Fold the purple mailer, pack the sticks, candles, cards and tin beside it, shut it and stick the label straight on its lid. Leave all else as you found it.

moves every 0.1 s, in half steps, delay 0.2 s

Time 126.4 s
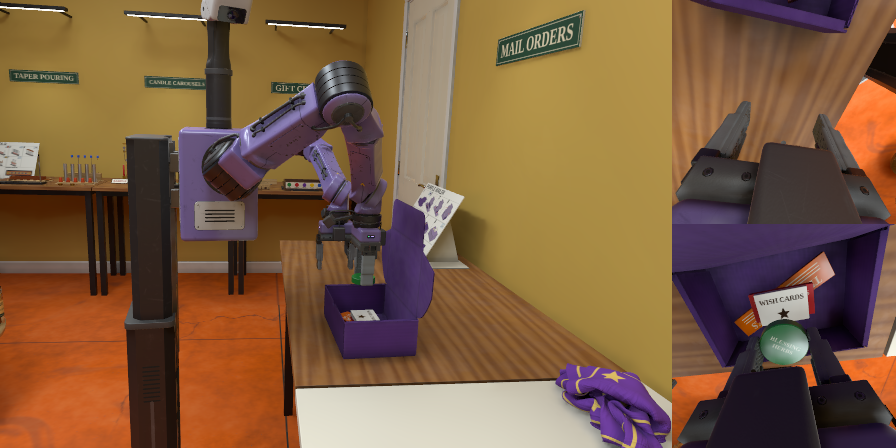C511 R521595547500600500519500402056e505489482 L504602602499600500402499481078e476515674

hold
hold
hold
hold
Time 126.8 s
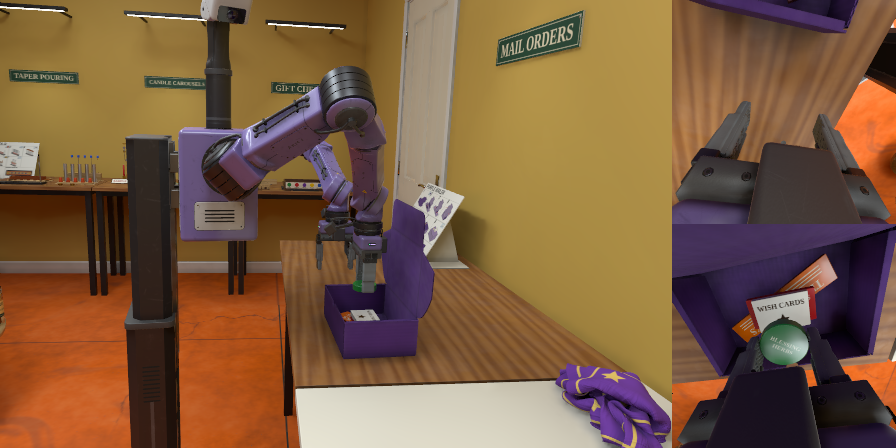C511 R522598547500600500519500402056e506491483 L504602602499600500402499481078e476516674

hold
R501498501
R503498500
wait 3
R504532501
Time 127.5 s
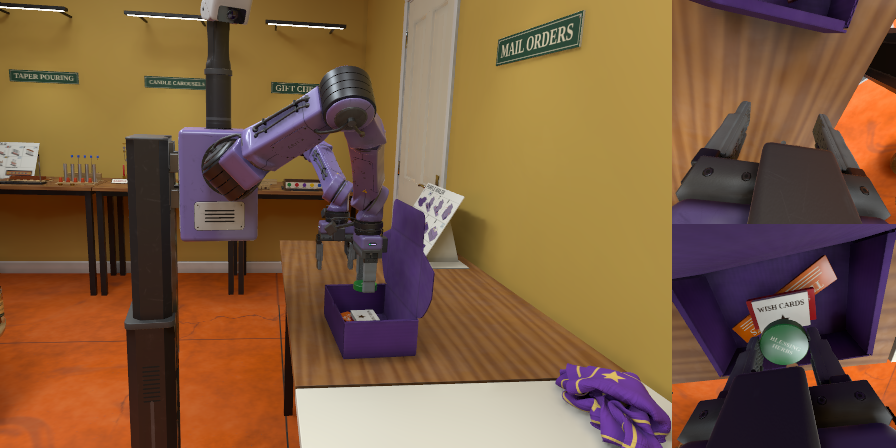C511 R522597547500600500519500402056e506491483 L504602602499600500402499481078e476516674

R510564504
R510586504499500501500e541542538
R507584504e537544534
R501564501e526536525
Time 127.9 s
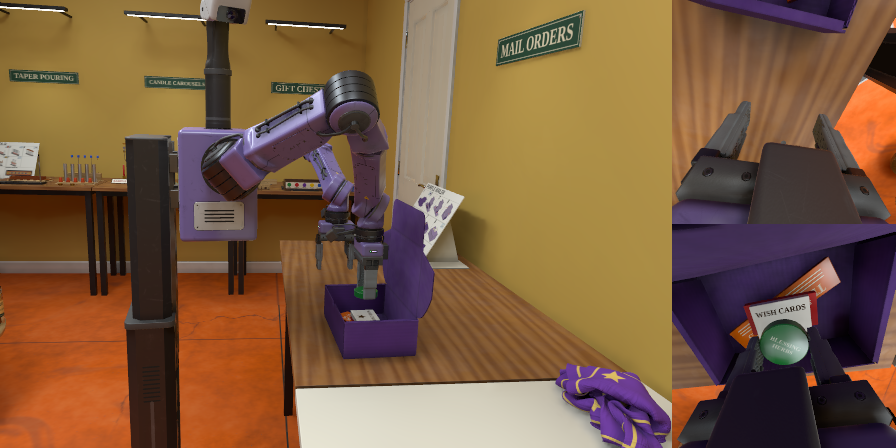C511 R523604547500600500519500402056e508492485 L503602602499600500402499481078e476516674

R499544499e518524516
R499522499e509512508
Re503506503
hold
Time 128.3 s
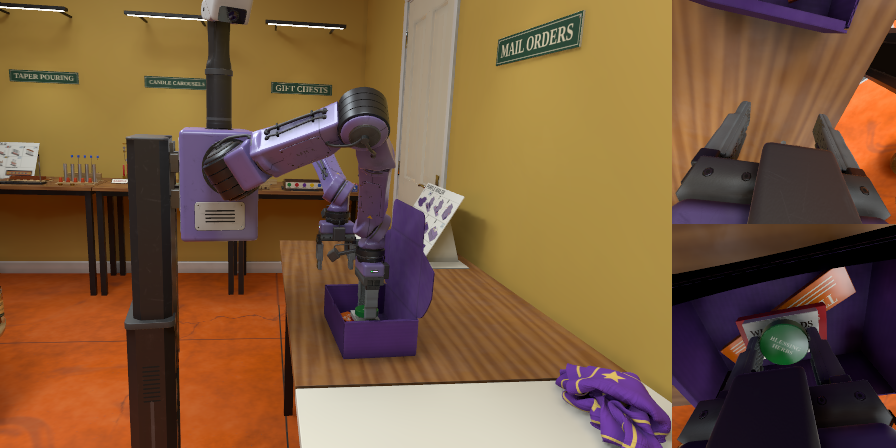C511 R524614547499600500519500402056e513499490 L504602602499600500402499481078e476516674

hold
hold
R499498499500500500522 L508454471496500499467
R497490500 L514410442
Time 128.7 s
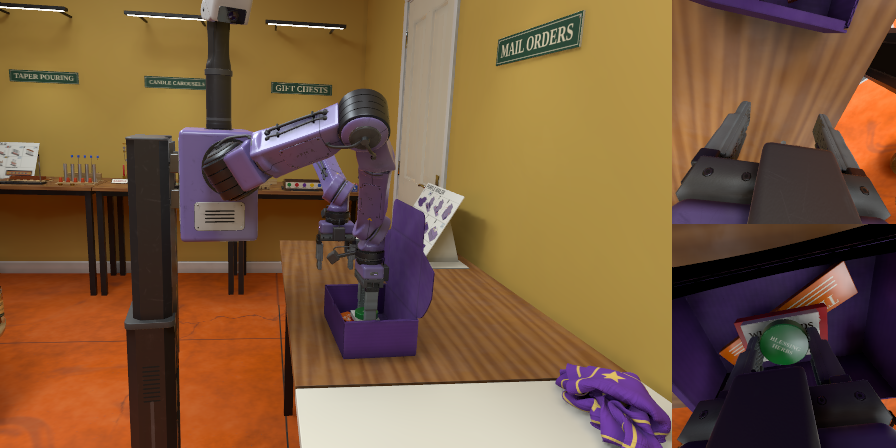C511 R524615547500600500519500402056e514499490 L504602602499600500402499481078e476516674

R491450497 L520370417491500497500e514434456
R487406488500498497500e456448453 L521362410493500499500e514436450
R493382458501490493500e428444408 L524362410490500499500e511442450
R503384423504478487500e402466367 L527362413490500499500e511444444
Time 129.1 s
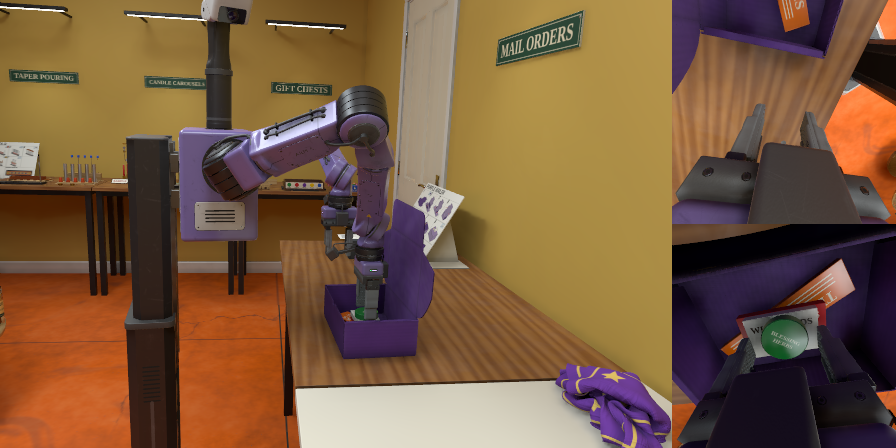C511 R523611547500600500519500402078e513498489 L506587593500600497402500481045e477509670

R518396396505468483500e378502337 L532362413489500498500e508446442
R527408389508464480460e367542332 L535368415489500498500e507452443
R525432409505468483460e387560367 L532396431489500498500e505466453
R521454437504476487460 L525428452490500499500
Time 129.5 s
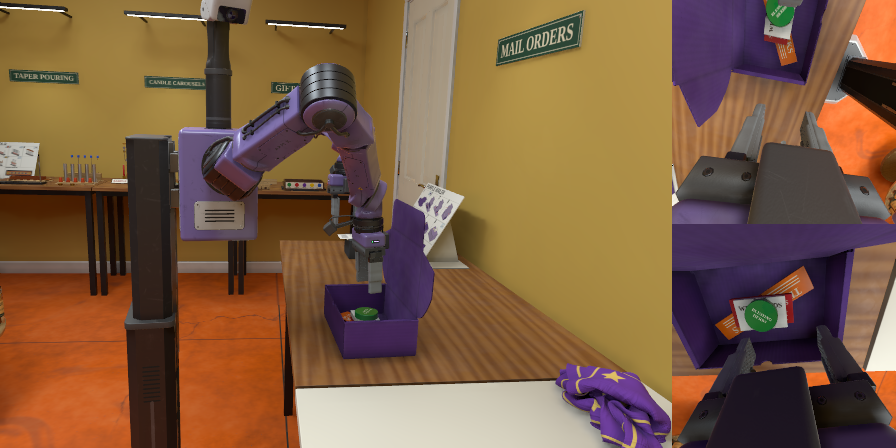C511 R524591535508600503531500405078e498491470 L511564578501600491402500481045e479499661

R514470461503482491460e444574437 L522454471
R515474473501486493464e457634438 L521464481493498499500
R515474473503486494500 L519464480
R514476467503486494500e463718466 L517464473493500499500
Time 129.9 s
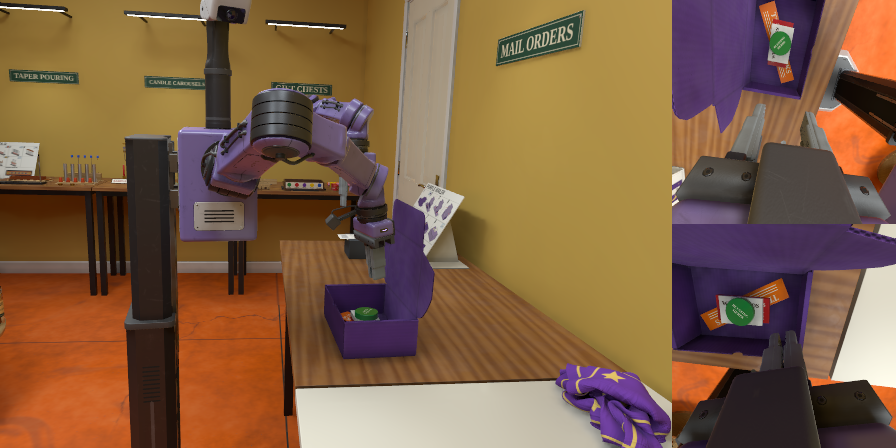C511 R527583524515599508544501410000e481502451 L515551569502599487402499481045e479494654

R517472458505484491500e457690490 L524460468493500499500
R532454439508474486500e443650502 L549448456486500498500
R548436419513462480500e429608502 L583436443480500495500
R566424403518450475500e436568501 L615450432473500494500
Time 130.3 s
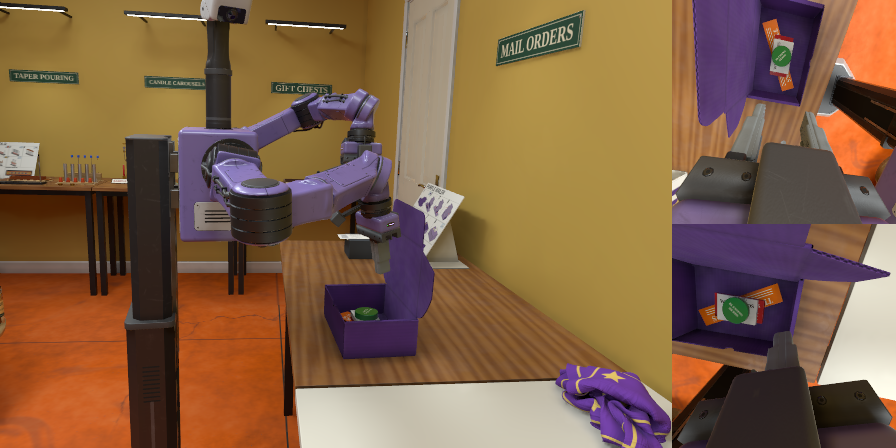C511 R530578518518598513552502415000e474535444 L518545564502598483402499481045e480493651

R574424400525442474500e453532497 L633478428470500494500
R580434411529438475500e480498495 L621506441474498495500
R583448429533436476500e495472490 L592516457481498496500
R579466453535434478500e515450490 L552512480
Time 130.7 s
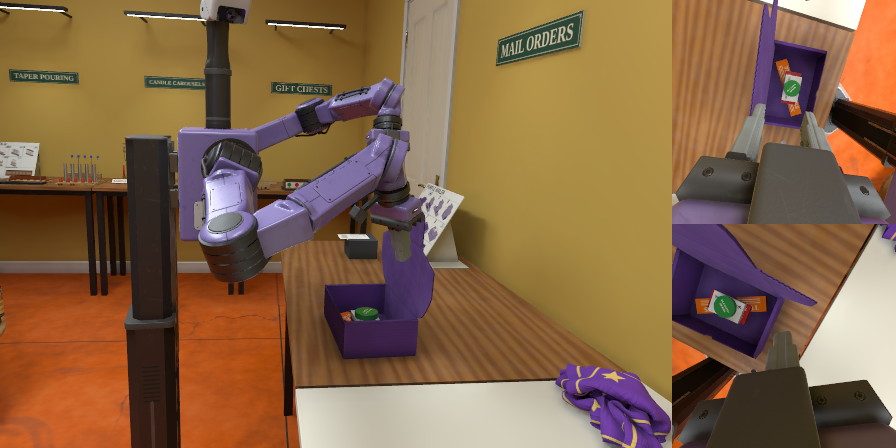C511 R540566503524592530575502434000e464549444 L536537553504595469402498481045e484497639

R570482472536434482500e528436491
R562504487539434485500e545422496
R555526500539434490500
R547554511541434494500
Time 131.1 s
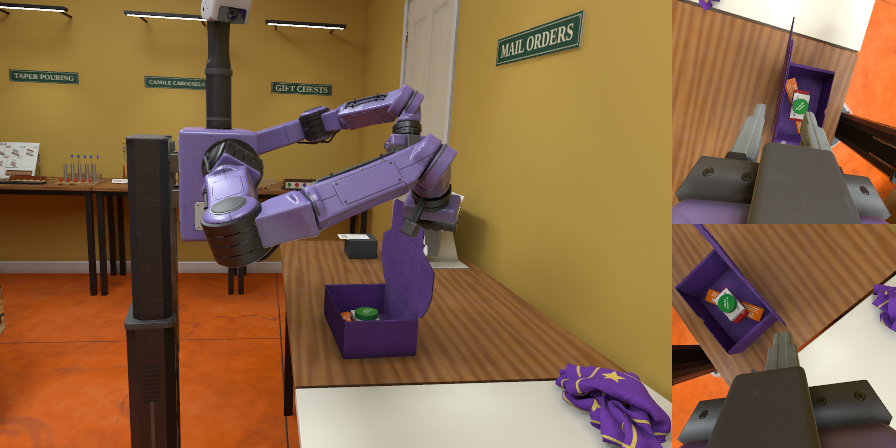C511 R553560495517581557594503467000e465543442 L545539549505593463402498481045e487502631

R537570519540438499500
R526572519533450500500
R515560519525464499500
R506538514
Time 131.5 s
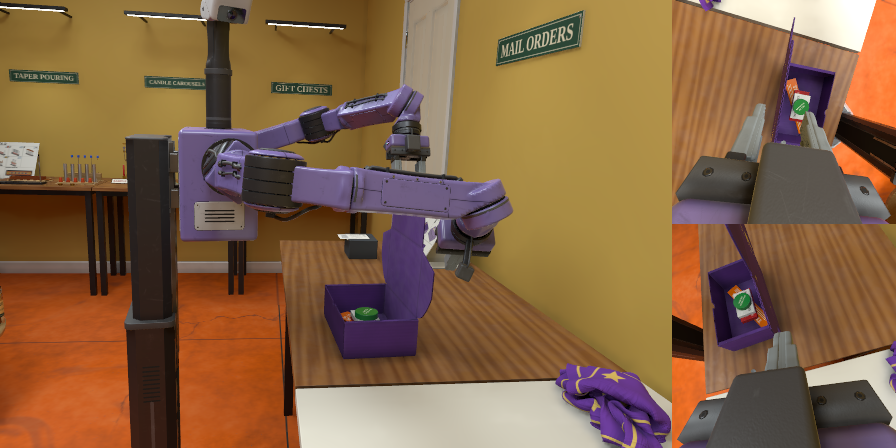C511 R560569497493564576600503506000e479523445 L546539549506593463402498481045e487502631

R500518508
R499506501
R499500501500500500500
hold
